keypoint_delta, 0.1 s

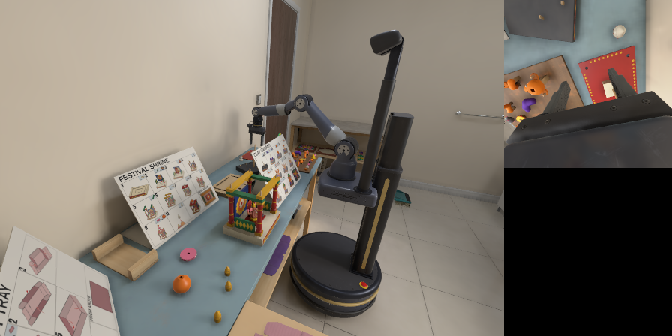R 46 494 1625, -2 100 -3, -91 -1 42, 72. Base. Camera 632, 1 39 92, 100 -3 0

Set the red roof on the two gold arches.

R498520545501501505501501505 B500500500
